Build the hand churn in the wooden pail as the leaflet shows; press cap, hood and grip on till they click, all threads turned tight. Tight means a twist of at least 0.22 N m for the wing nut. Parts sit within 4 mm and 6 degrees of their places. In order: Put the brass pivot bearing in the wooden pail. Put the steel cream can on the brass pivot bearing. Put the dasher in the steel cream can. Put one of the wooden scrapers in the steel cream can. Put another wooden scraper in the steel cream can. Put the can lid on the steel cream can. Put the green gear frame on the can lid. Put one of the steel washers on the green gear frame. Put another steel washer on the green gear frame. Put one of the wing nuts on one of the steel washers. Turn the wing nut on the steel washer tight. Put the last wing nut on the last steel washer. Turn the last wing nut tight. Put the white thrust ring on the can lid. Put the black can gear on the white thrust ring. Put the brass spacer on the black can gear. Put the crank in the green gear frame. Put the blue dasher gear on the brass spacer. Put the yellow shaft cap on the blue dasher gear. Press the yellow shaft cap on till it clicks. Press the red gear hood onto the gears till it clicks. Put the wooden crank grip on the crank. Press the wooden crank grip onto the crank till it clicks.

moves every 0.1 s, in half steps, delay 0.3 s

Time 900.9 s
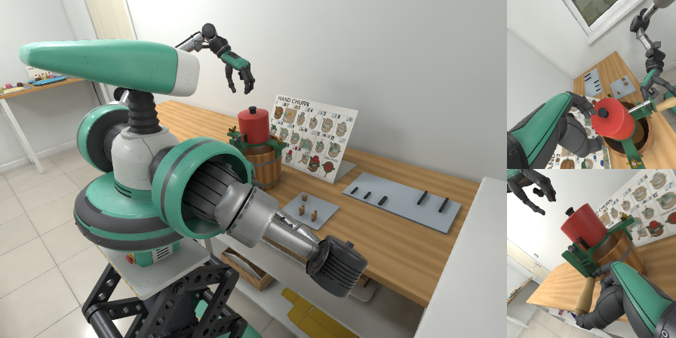C531 R466629466423521560562502578055t515503625i515599625m506545563r490543556l478542551e532620346 L481572511503600502413502550042t515482624i523425625m506424626r490460566l478461559e386557503

Rt500492500i500503499m500498508r500497507l500499503
Rt500498500i500502499m500500506r500499504l501498505
R509496492i500501500m500501504r500500502 L500486500
R525492480i500498500r500500502l501499504 L500466500
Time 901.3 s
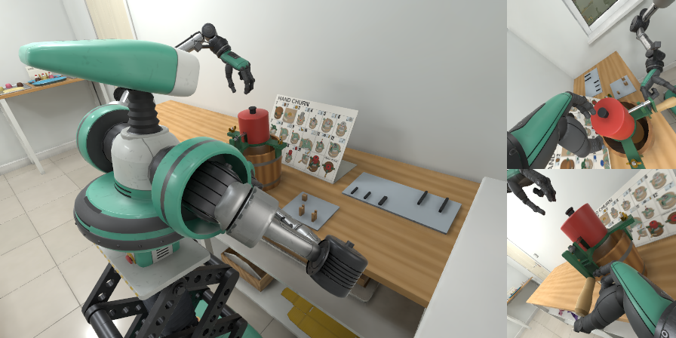C531 R465628466423521560562502578064t515495624i515602625m506544567r490543559l478541553e532620346 L481572511503600502413502550042t515482624i523425625m506424626r490460566l478461559e386557503

R541488467t500501500i500497501r500500502l500500502 L501438497
R552486458499500498500i500497501m500500501 L501414497
R553472469498500494500r500499501 L499400498e540452484
R552456493498498485500r500499501 L499398498e540444477
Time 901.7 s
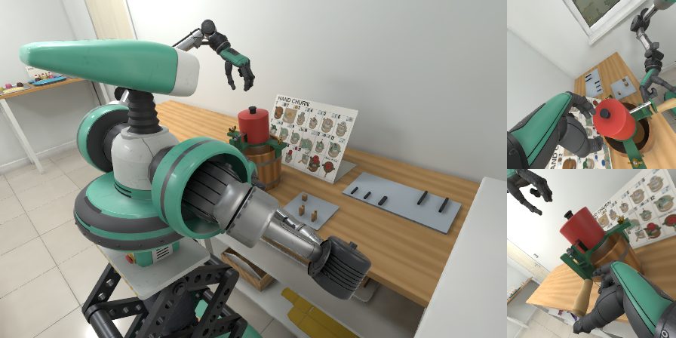C531 R468628464423521560562502578066t515493624i515603624m506544573r490541564l479539558e533618344 L481570511503600502413502550042t515482624i523425625m506424626r490460566l478461559e387556503

R553436524496498474500 L499414498
R558420544492498465500e544410541 L500440500
R564410552489496457500e536412546 L499466503
R566406553488494451500e528412548
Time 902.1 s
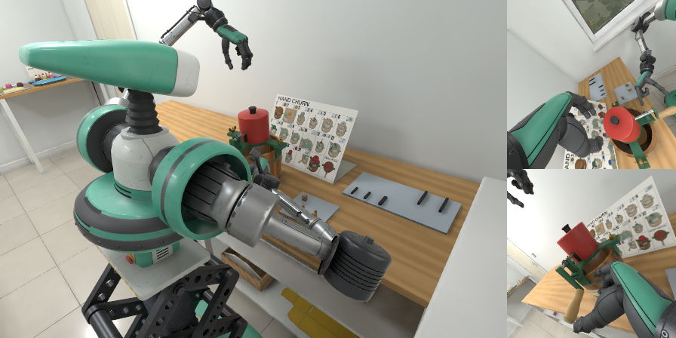C531 R479621459425528560562498579064t515494624i515600625m506544574r490540566l479539559e537606335 L481548511503600502413502550042t515482624i523425625m506424626r490460566l478461559e394548500

R569406549489494445500e522410545
R571408545490496443500e515412543
R575412540490496443500e507420538
R579418535490496443500e501428535
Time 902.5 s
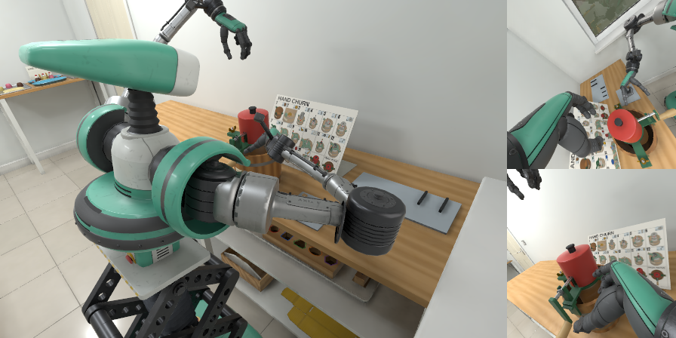C531 R493605469436554555557485581064t515494624i515600625m506544574r490540566l479539559e545588344 L481542511503600502413502550042t515482624i523425625m506424626r490460566l478461559e399543497

R584422528491494444500e498444527
R591426521491494444500e496452524
R597438512491496444500e495460515
R604442503494496445500
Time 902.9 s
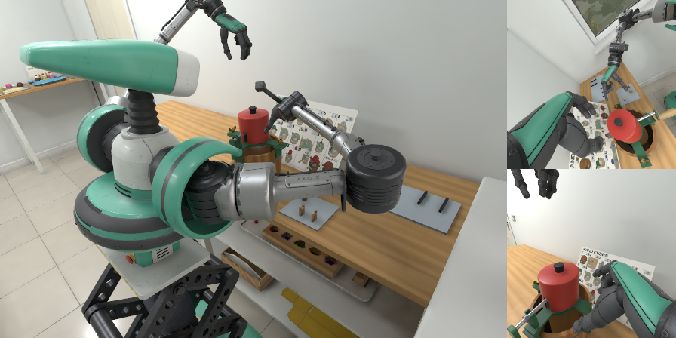C531 R510589477461578548545471584064t515494624i515600625m506544574r490540566l479539559e547572352 L481542511503600502413502550042t515482624i523425625m506424626r490460566l478461559e399543497

R608454491495496451500
R611466477495496458500
R608478469497498469500
R602486464500500481500
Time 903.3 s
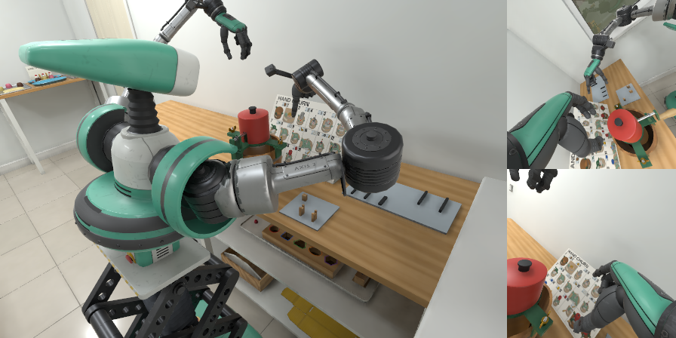C531 R531577479491590543528461588064t515494624i515600625m506544574r490540566l479539559e546563356 L481542511503600502413502550042t515482624i523425625m506424626r490460566l478461559e398543497

R582494469499500491500
R559496474
R532496487
R513498494
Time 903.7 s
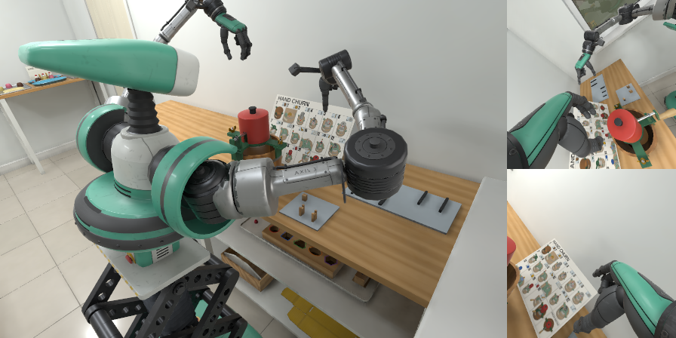C531 R554573473508591541520458589064t515494624i515600625m506544574r490540566l479539559e545564351 L481542511503600502413502550042t515482624i523425625m506424626r490460566l478461559e398543497

hold
hold
hold
hold
